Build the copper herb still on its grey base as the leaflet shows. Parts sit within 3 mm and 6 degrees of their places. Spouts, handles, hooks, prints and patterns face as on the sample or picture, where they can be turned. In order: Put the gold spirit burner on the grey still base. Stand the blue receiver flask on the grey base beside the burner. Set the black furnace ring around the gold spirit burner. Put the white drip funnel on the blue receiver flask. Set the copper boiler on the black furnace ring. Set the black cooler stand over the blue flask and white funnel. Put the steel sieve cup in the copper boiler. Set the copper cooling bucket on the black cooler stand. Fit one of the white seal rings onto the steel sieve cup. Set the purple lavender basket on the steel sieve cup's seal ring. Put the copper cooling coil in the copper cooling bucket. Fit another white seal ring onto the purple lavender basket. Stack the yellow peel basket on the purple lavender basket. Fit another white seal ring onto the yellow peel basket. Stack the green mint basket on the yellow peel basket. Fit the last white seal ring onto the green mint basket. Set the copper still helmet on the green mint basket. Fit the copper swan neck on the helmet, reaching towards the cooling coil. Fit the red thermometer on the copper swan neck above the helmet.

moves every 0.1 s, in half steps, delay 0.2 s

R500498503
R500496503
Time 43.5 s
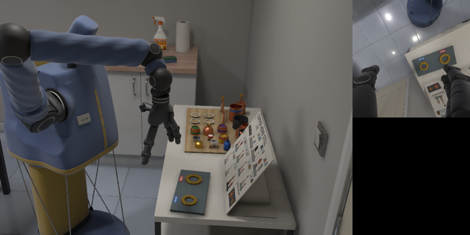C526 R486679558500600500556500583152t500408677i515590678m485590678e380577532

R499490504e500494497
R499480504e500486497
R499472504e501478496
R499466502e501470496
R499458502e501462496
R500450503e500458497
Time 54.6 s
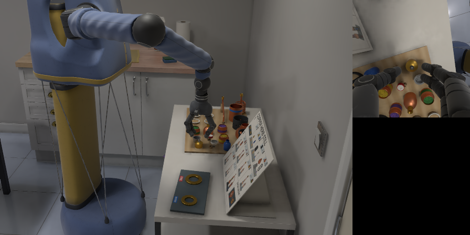C526 R531726675500600500409500542048t500464676i515535678m485535678e474583605

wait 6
R498494506
hold
R499496504
hold
hold
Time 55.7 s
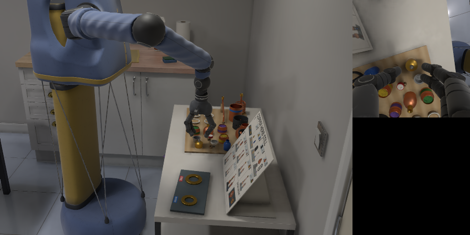C526 R531726676500600500409500542048t500464676i515535678m485535678e474582605

R499506502
R499516504
R499532504
R499542504e501548493
R499542502e493560486
R499532502e494548489
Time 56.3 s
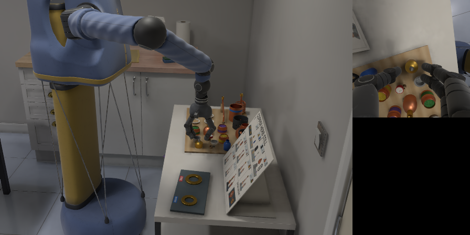C526 R531732676499600500409499542048t500464676i515535678m485535678e475588605

R497518503e497526495
R500508503
R500502503
hold
hold
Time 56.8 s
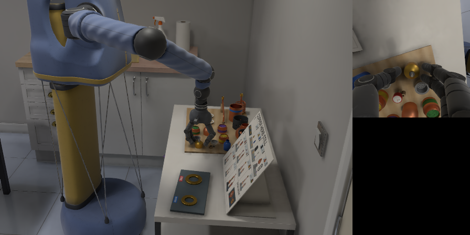C526 R531737676499600500409499542048t500464676i515535678m485535678e475595605

Rt500504500i500495500m500495500
hold
Rt500504500i500495500m500495500
Rt500504500i500495500m500495500
Rt500504500i500495500m500495500
Rt500504500i500495500m500495500
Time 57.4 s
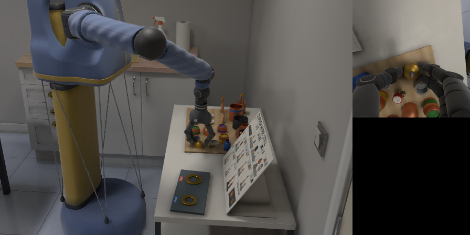C526 R531738676500600500409500542039t500468676i515530678m485530678e475595605

Rt500499500i500495500m500499500
Rt500501500i500499500m500499500
Rt500506498i500496498m500495498
Rt500512496i500493497m500491497
Rt500511497m500492498
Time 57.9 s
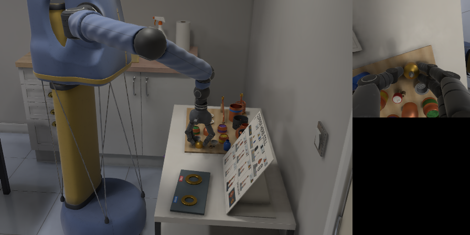C526 R531738676500600500409500542034t500469677i515525679m485527679e475595605

hold
Rt500509498
hold
hold
R497486500
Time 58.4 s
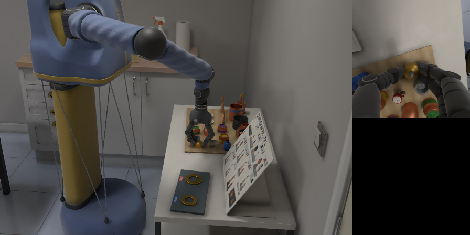C526 R531738676500600500409500542031t500471676i515525678m485526678e475595605

R497474492
R494466468500504500500
R490466438500512500500
R487470414500522500500t500510497i500493498m500491497
R485478402500532500500t500512496i500492498e426492451
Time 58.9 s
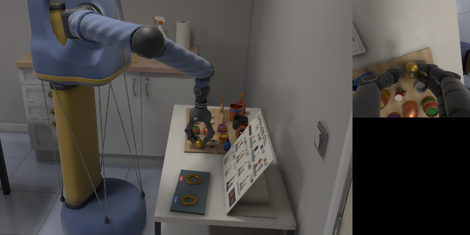C526 R530733671500600500410500544031t500471676i515525678m485526678e468591600

R485482399500536500500t500513496i500491498m500489497e428494455
R486484400500538500500i500491497m500490497e429498459
R486486400500538500500e431502463
R484490400500538500500e431506466
R485488399500538500500e436506470
